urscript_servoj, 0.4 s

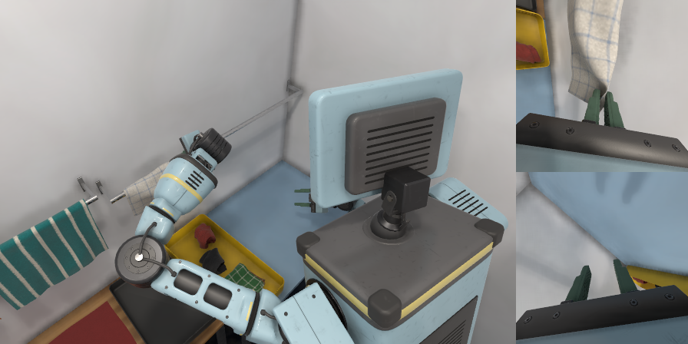R joints 23 13 -14 124 21 -64 -55, 506 -137 137, 76 40 -51, -65 38 -66, 40. L joints 126 45 -84 103 61 -86 156, 610 249 447, 74 13 -66, 66 10 75, 9. Torso joints 464. Base. Camera -122 456 1099, 60 -39 -70, -52 -85 2
servoj([0.3991, 0.2205, -0.2449, 2.1599, 0.3686, -1.1199, -0.9628]) # right
rq_move(162) # right
servoj([2.1951, 0.7845, -1.4584, 1.8008, 1.0618, -1.5035, 2.7147]) # left
rq_move(234) # left
set_torso([0.464])
set_base([0.000, 0.000, 0.0000])

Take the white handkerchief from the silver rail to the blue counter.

servoj([0.3974, 0.2205, -0.2452, 2.1578, 0.3684, -1.1177, -0.9633]) # right
servoj([2.1602, 0.8715, -1.4798, 1.9582, 0.8732, -1.3886, 2.7466]) # left
rq_move(244) # left
set_base([0.000, 0.000, 0.0001])
